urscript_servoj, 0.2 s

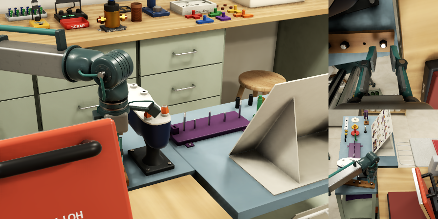R joints 54 94 209 209 0 -95 -43, 559 -712 65, 0 0 -100, -20 -98 0, 26. Torso joints 648. Base. Camera 215 -1620 667, 41 80 -44, 89 -46 1
servoj([0.9508, 1.6448, 0.209, 0.209, 0.0009, -1.6494, -0.7486])
rq_move(187)
set_torso([0.648])
set_base([0.000, 0.000, 0.0000])

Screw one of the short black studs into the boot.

servoj([0.9508, 1.6437, 0.209, 0.209, 0.0009, -1.6484, -0.7483])
